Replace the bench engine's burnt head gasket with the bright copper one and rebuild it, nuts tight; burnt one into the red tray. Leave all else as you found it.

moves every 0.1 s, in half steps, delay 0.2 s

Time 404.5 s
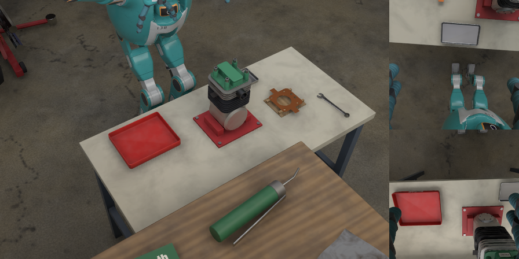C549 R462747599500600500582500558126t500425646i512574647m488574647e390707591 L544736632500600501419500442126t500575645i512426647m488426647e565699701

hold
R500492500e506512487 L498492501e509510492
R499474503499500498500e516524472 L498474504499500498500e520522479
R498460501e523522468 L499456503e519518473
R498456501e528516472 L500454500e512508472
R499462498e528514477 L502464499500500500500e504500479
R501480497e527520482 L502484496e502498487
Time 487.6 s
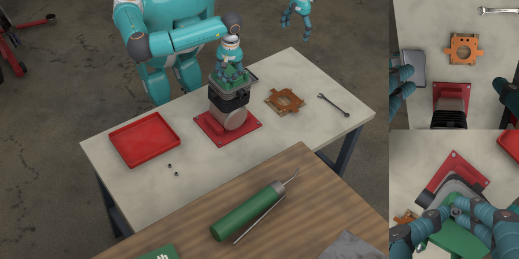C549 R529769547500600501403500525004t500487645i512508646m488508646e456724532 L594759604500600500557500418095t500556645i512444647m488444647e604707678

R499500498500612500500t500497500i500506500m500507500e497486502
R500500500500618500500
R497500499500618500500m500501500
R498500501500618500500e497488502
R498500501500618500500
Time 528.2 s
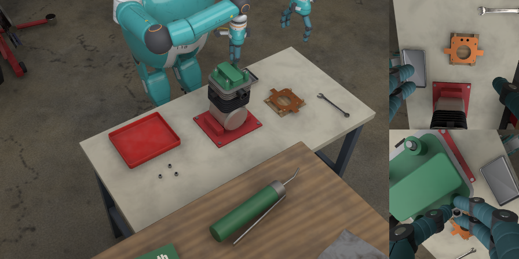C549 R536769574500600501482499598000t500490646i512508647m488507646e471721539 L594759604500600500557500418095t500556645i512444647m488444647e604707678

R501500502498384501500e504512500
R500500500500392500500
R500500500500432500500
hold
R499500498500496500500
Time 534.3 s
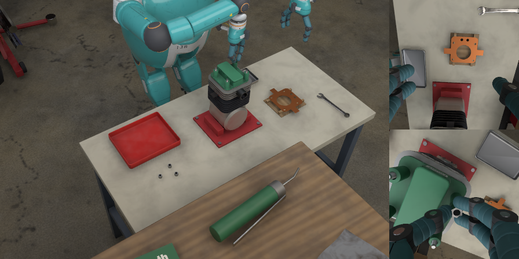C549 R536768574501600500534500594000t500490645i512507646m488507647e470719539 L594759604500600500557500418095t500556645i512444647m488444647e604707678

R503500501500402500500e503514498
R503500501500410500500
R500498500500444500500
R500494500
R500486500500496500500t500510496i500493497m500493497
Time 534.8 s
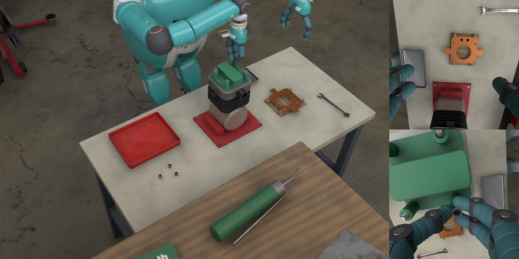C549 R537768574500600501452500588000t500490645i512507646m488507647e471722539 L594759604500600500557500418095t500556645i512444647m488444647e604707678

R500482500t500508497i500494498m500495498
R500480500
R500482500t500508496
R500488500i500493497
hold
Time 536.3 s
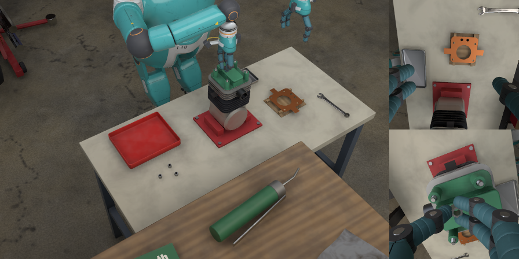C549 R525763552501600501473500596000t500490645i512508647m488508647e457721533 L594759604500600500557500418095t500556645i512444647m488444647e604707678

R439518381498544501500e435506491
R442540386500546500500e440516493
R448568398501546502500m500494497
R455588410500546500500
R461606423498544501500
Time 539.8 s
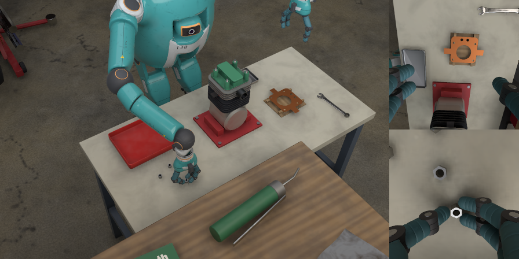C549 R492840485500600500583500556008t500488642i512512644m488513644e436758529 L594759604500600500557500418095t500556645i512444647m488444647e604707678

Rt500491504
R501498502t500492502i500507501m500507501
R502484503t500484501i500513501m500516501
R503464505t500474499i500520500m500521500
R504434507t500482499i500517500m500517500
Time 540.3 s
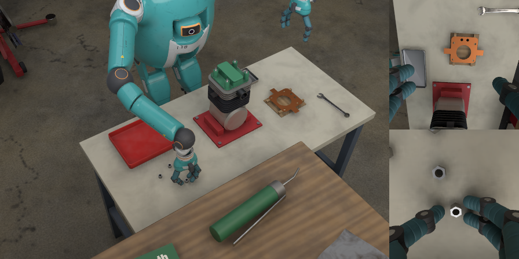C549 R492839485500600500583500556025t500478646i512520646m488520646e436758529 L595759604500600500557500418095t500556645i512444647m488444647e604707678

R508412514t500492500
R513392523
R517382534m500501500e480436498
R523380544t500501500e490436499
R529384555e498444501
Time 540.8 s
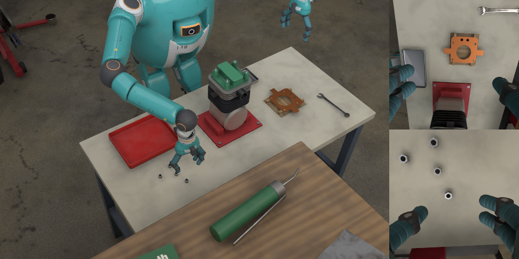C549 R494818489501600500583499556062t500459646i512538647m488539647e431749528 L594759604500600500557500418095t500556645i512444647m488444647e604707678

R533388562e504450502
R532394564e506454503
R535392565e518452503
R536394567e524454505
R540400574e529458506
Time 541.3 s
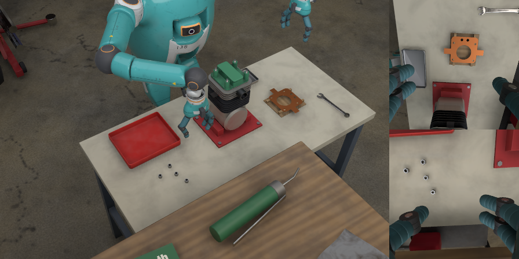C549 R502787505501600500583499556062t500460646i512539646m488539647e430733528 L595759604500600500557500418095t500556645i512444647m488444647e604707678

R544412581e539460508
R551432593e544464509
R557454603e552474510
R559478611e559484510
R562490612e565486513
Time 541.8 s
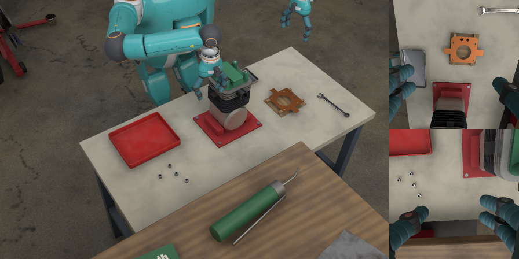C549 R516763530500600501583499556062t500460646i512539646m488539647e442721530 L594759604500600500557500418095t500556645i512444647m488444647e604707678

R559500611502500499500e569492516
R558502605e567490519
R545512583e556498517
R529526555
R514532524
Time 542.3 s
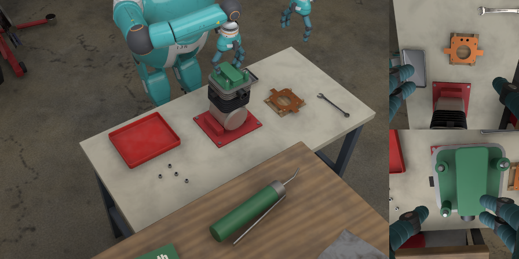C549 R529762557501600501583499556062t500460646i512539646m488539647e457718534 L594759604500600500557500418095t500556645i512444647m488444647e604707678

R504532507
R500536500
R499536498t500504500i500496500m500496500
R500532500t500505500i500495500m500495500
R500528500t500505500i500495500m500495500
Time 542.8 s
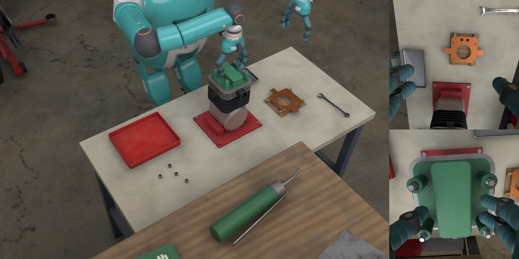C549 R532772562501600501583499556061t500460646i512538647m488538647e462723534 L594759604500600500557500418095t500556645i512444647m488444647e604707678

R500516500t500505500i500495500m500495500
Rt500505500i500495500m500495500
R500500500t500505500i500495500m500495500
Rt500505500i500495500m500495500
Rt500500499i500495500m500495500
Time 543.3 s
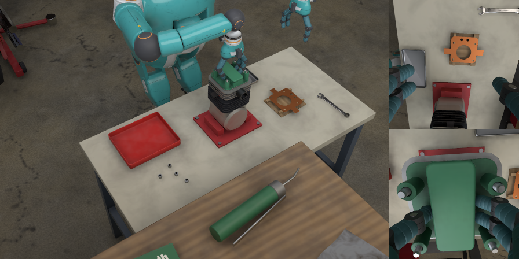C549 R532776562501600501583499556047t500467646i512532647m488532647e462725534 L594759604500600500557500418095t500556645i512444647m488444647e604707678

Rt500504499i500497499m500497499
Rt500511497i500493498m500493498
Rt500518495i500489497m500489497
Rt500518495i500489497m500488497
R500498500i500488497
R500492500
R500482500
R500468500m500487497
R500458500
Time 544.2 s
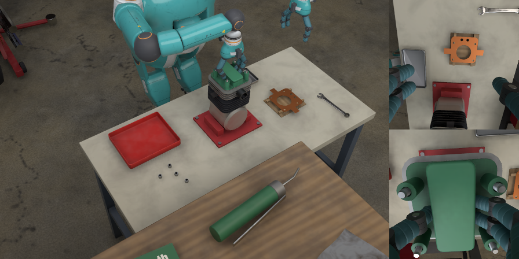C549 R532776562501600501583499556043t500469645i512529646m488529646e462725534 L595759604500600500557500418095t500556645i512444647m488444647e604708678

R500452500
R499452498e497472506
R493454488e491472505
R482462473e478480499
R464476442e454494487
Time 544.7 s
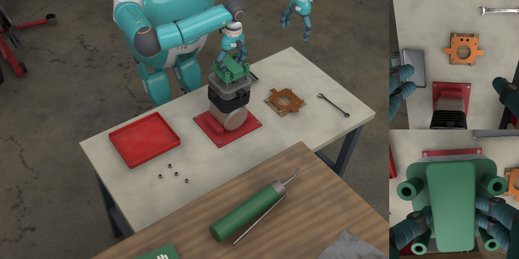C549 R532765562501600501583498556043t500469645i512529646m488529646e462719535 L595759604500600500557500418095t500556645i512444647m488444647e604707678

R447492411e431504480
R434498393
R430500390
R431504392
R433516395
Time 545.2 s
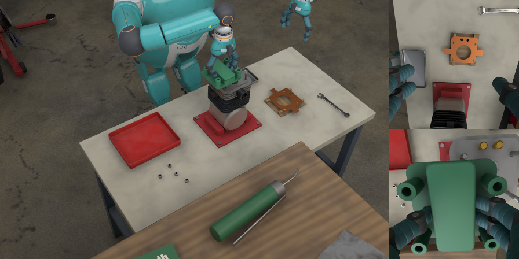C549 R521761543501600501583498556043t500469645i512529646m488529646e448718532 L595759604500600500557500418095t500556645i512444647m488444647e604707678

R445550412
R459586433e457536493
R475614457e468544493
R486624476e480550493
R494628490e490554494
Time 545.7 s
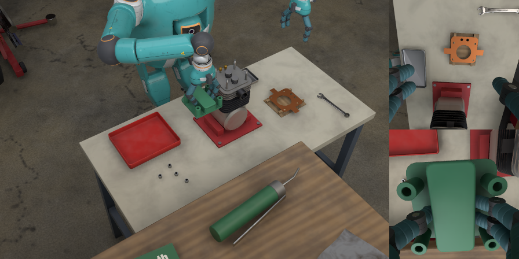C549 R506771518501600502583498556043t500469645i512529646m488529646e432725529 L594759604500600500557500418095t500556645i512444647m488444647e604707678

R497628495e495556496
R499628498e501556497
R500630500e506560499
R502620499e510556501
R500608500e511552503
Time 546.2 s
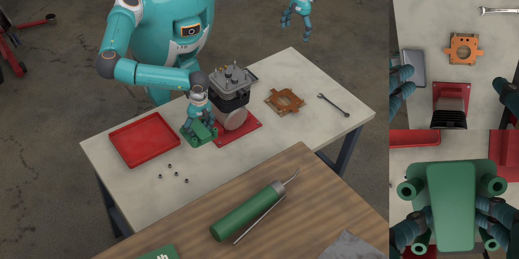C549 R503810515501600501583499556043t500469645i512529646m488529646e430743527 L594759604500600500557500418095t500556645i512444647m488444647e604707678

R501582502e509542504
R500558500e506530503
R502534499e505516501
R499522503
R501514502
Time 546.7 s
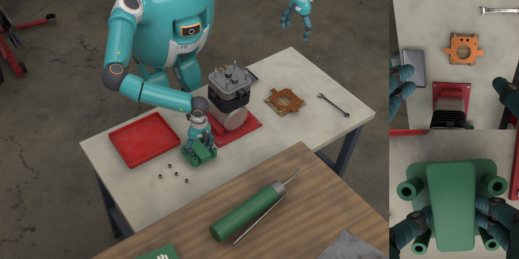C549 R504832514501600501583499556043t500469645i512529646m488529646e433753528 L594759604500600500557500418095t500556645i512444647m488444647e604707678

R500514500t500513497i500491498m500490498
R499510498t500504499i500497499m500497499
Rt500499500i500501500m500501500
Rt500498500i500502500m500502500
Rt500497500i500503500m500503500
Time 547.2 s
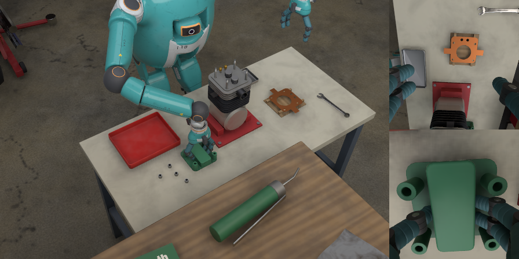C549 R504837515501600501583499556043t500469645i512529646m488529646e433755528 L594759604500600500557500418095t500556645i512444647m488444647e604707678

Rt500496500i500504500m500504500
Rt500492500i500508500m500509500
hold
hold
Ri500503500m500502500
hold
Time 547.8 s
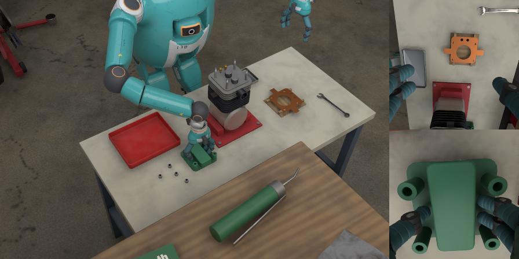C549 R504837514501600501583499556059t500461645i512537646m488538647e433755528 L594759604500600500557500418095t500556645i512444647m488444647e604707678

hold
R501482502500506500500t500497500i500503500m500503500
R501462502500514500500
R502432503500524500500
R504410507500534500500
R506388510500542500500
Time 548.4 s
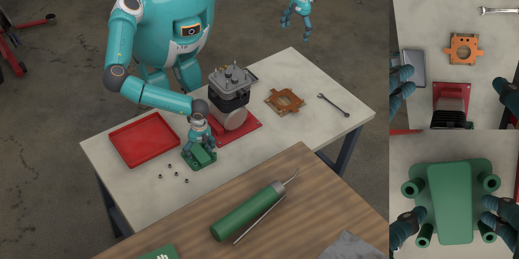C549 R504832515501600501586499550068t500457645i512542646m488542647e432752528 L594759604500600500557500418095t500556645i512444647m488444647e604707678

R510378513501548502500e501438497
R513372518501550502500e504434500
R514374524501550502500e510440501
R516374528501550502500e514444504
R519376528501550502500e519444505
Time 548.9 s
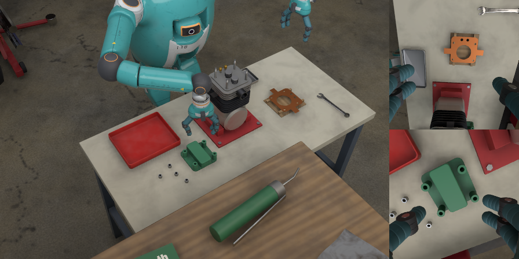C549 R506804518501600501599499516069t500456645i512542646m488542646e431739527 L594759604500600500557500418095t500556645i512444647m488444647e604707678

R524376534500552500500e527444507
R529388546501554502500e535448510
R542404566500556500500e551450512
R556434585500558500500e559458515
R566464598500556500500e574468517
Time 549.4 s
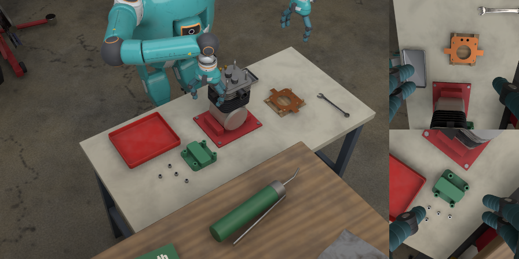C549 R511771527501600500595499468069t500456645i512542646m488542646e437724529 L594759604500600500557500418095t500556645i512444647m488444647e604707678

R569486604501552502500e576474521
R562500596501546502500e575484522
R553500580500538500500
R536508555502528499500
R521512532502520499500
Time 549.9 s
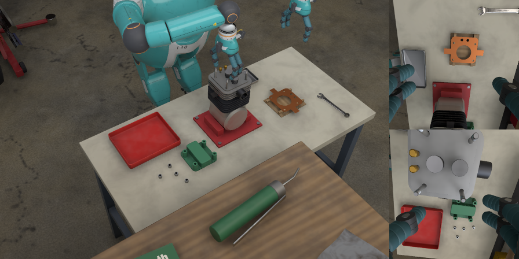C549 R528761552500600500569500427069t500456645i512542646m488542646e456716534 L595759604500600500557500418095t500556645i512444647m488444647e604707678

R507512512502512499500
hold
hold
hold
R502516499501500502500
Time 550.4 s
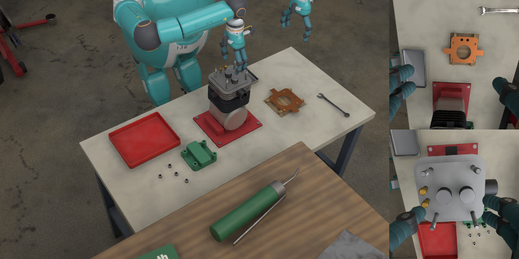C549 R533763560500600501556501417069t500456645i512542646m488542646e462716537 L594759604500600500557500418095t500556645i512444647m488444647e604707678

R502534499505500504500
R501542497506500503500
R501538497504500502500
R502534499
R503530501
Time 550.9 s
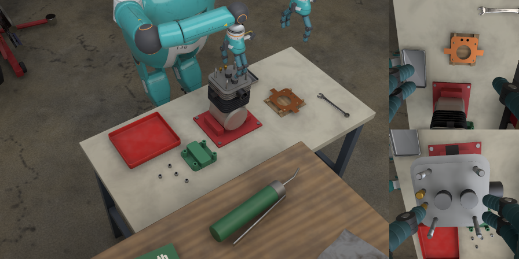C549 R533769560498600504556504417069t500456645i512542646m488542646e463719536 L595759604500600500557500418095t500556645i512444647m488444647e604707678

R500528500
R500524500
R500516500502500499500
hold
hold
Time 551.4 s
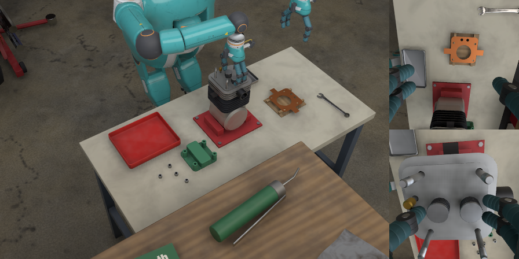C549 R533777560498600504556505417069t500456645i512542646m488542646e463724535 L594759604500600500557500418095t500556645i512444647m488444647e604707678

hold
R497500499t500505500i500496500m500496500
Ri500495500m500495500
Rt500505500m500495500
Rt500500501i500495500m500495500
Ri500500501m500495500
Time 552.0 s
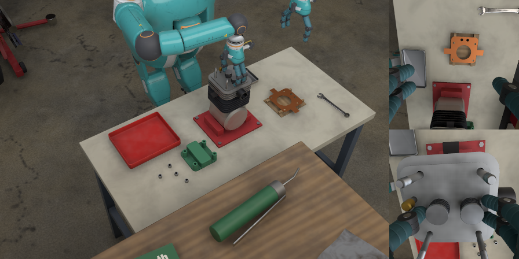C549 R533778560498600505556505417064t500459645i512540646m488540646e463724534 L594759604500600500557500418095t500556645i512444647m488444647e604707678

Rm500495500
Rt500506499i500496500m500497500
Rt500517497i500488498m500491499
Rt500527494i500480496m500483497
Rt500528493i500479496m500480496
Rt500528492i500477495m500478495
R502500499
hold
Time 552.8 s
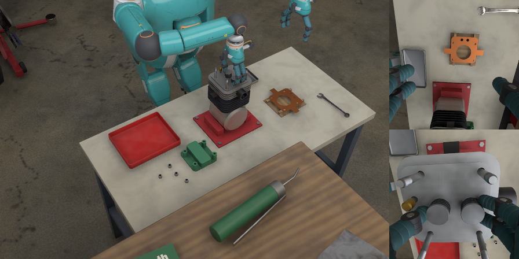C549 R533778560498600505556505417056t500462645i512536647m488535646e463724534 L594759604500600500557500418095t500556645i512444647m488444647e604707678

hold
R502492499
R502486499
R502480499
R500472500500500500500
R500466500
R500458500e501478506
R500458500e499478505
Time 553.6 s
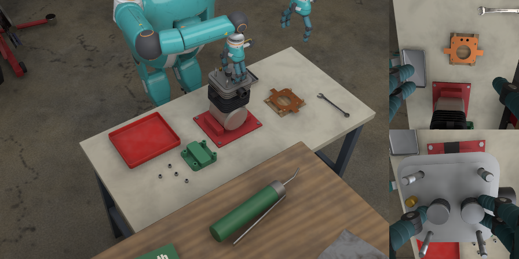C549 R533774560497600505556505417056t500462645i512536647m488535647e463723535 L595759604500600500557500418095t500556645i512444647m488444647e604707678

R501460502e501478506
R500468500e500484504
R500468500e500486504
R500466500e500486504
R501468502e501482506
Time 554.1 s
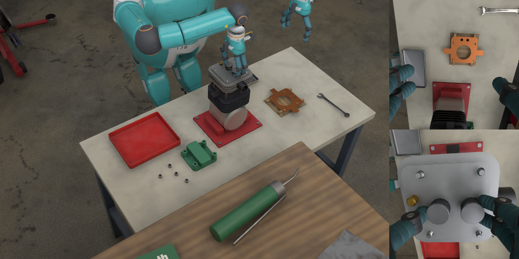C549 R533768560498600504556505417056t500462645i512536647m488535647e463719536 L595759604500600500557500418095t500556645i512444647m488444647e604707678

R500478500e502490503
R500486500e501496502
Re498496501
hold
hold
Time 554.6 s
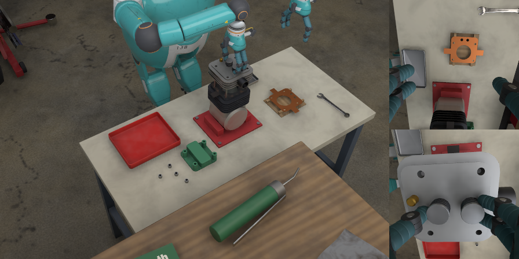C549 R533764560498600505556505417056t500462645i512536647m488535647e463717536 L595759604500600500557500418095t500556645i512444647m488444647e604707678

hold
R500488500
R501486502
R501482502
R498480501
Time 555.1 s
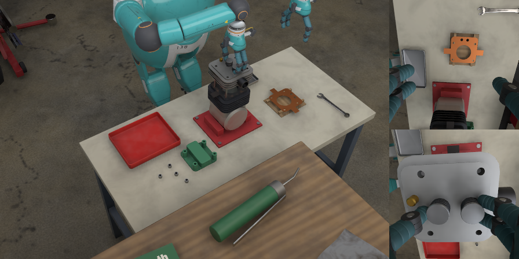C549 R533763560498600505556505417056t500462645i512536647m488535647e463717537 L595759604500600500557500418095t500556645i512444647m488444647e604707678

R498478501
R498480501
R501480502
R501480502
R498480501
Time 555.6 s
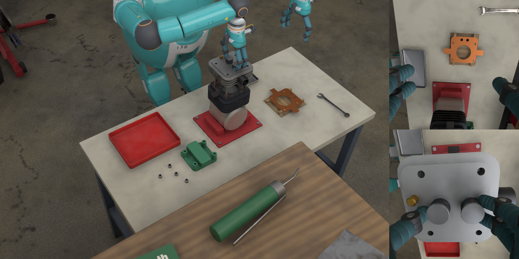C549 R533760560498600504556505417056t500462645i512536647m488535647e463715537 L595759604500600500557500418095t500556645i512444647m488444647e604707678

R498480501
R500480500
R501480502
R499480503
R498478501
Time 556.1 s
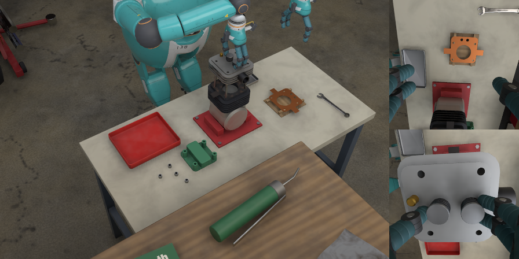C549 R533757560498600504556505417056t500462645i512536647m488535647e464714538 L595759604500600500557500418095t500556645i512444647m488444647e604707678

R498478501
R500480500
R500482500
R498480501
R499480503
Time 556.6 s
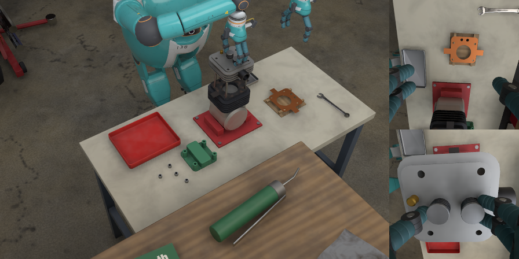C549 R533754560498600504556505417056t500462645i512536647m488535647e464712538 L595759604500600500557500418095t500556645i512444647m488444647e604707678

R499480503
hold
R500488500
hold
hold
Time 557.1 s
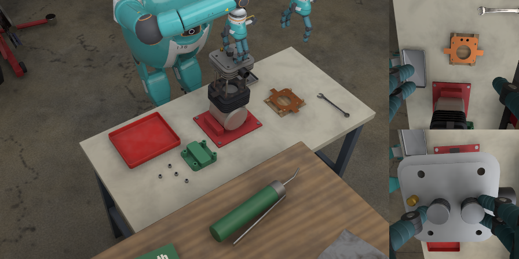C549 R533752560498600504556505417056t500462645i512536647m488535647e464711539 L595759604500600500557500418095t500556645i512444647m488444647e604707678

hold
R486488499
R470486496 L497500499
R461484492 L483500491
R456484488e458494487 L465500479
R449486479e448494486 L440502463
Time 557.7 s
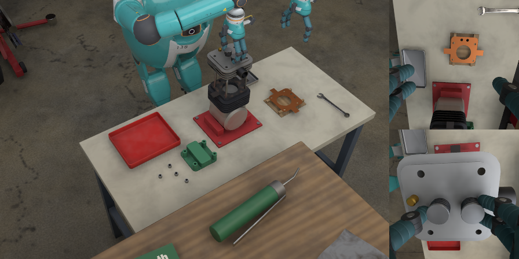C549 R530751560498600504556505417056t500462645i512536647m488535647e461711538 L595759604500600500557500418095t500556645i512444647m488444647e604707678

R440488468e438500485 L418504450
R430490455e428506483 L401504437
R422492448e419506487 L390504429
R416490447501500502500e414504491 L384504426
R415492448e413504497 L385504428501500502500
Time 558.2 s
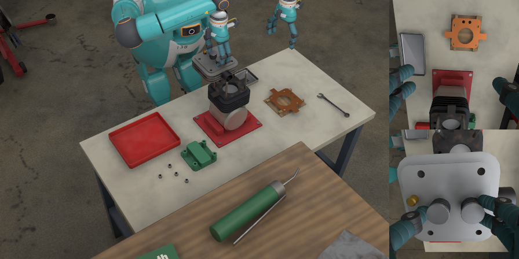C549 R514750551498600504556505417056t500462645i512536647m488535647e442712533 L574760590500600500557500418095t500556645i512444647m488444647e600703658

R416490447e411504502 L388504428
R415492445e416506507 L390506429
R415492445e423508510 L399506436
R416492447e421508515 L411504445
R419490447e428506518 L436502461
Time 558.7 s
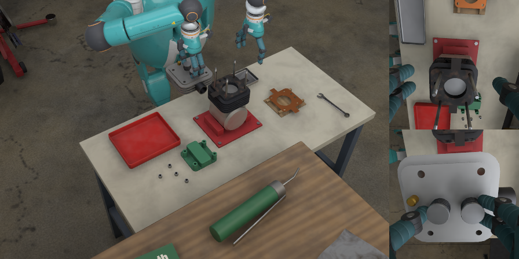C549 R493750537498600505556505417056t500462645i512536647m488535647e423714533 L547762572500600501557501418095t500556645i512444647m488444647e588700635

R420488449e436502521 L458498476
R430490455 L481500488
R441492462 L495502499
R456492472
R471490482
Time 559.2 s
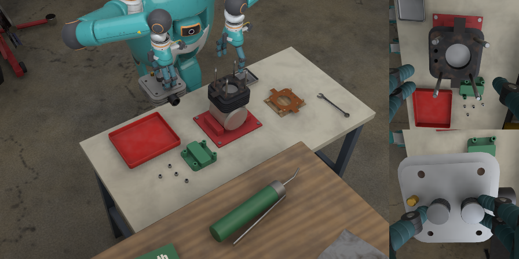C549 R472750523498600505556505417056t500462645i512536647m488535647e404716538 L531762562500600501557501418095t500556645i512444647m488444647e576700622

R486490492 L501498502
hold
hold
hold
hold
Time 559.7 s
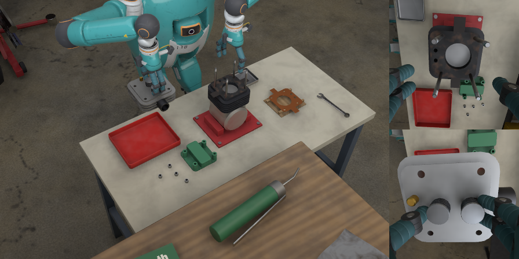C549 R465750518498600505556505417056t500462645i512536647m488535647e400716539 L532763562499600501557501418095t500556645i512444647m488444647e577700622

hold
R500490504 L502498503
hold
hold
hold
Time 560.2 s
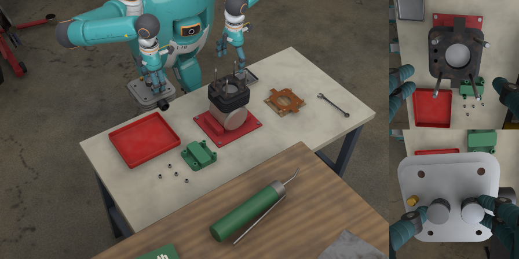C549 R465750518497600505556505417056t500462645i512536647m488535647e400716539 L532762562499600501557501418095t500556645i512444647m488444647e577700623

hold
L498518501
L497538502502500499500
L496558500
L497566499
